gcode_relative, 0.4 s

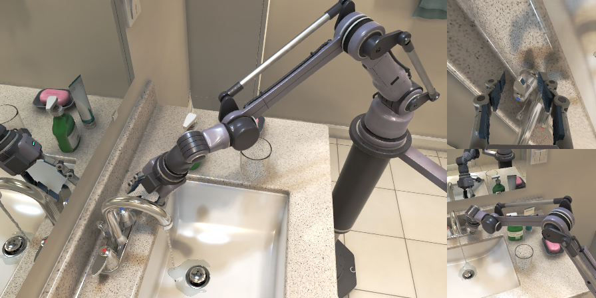R 665 -171 60, 40 -38 -84, -12 88 -45, 52. Camera 799 312 751, -41 -54 -74, -81 59 2

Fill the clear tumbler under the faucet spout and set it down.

G91 G1 X-44.3 Y17.1 Z33.8 A1.6 B-4.3 C0.4 S82.7
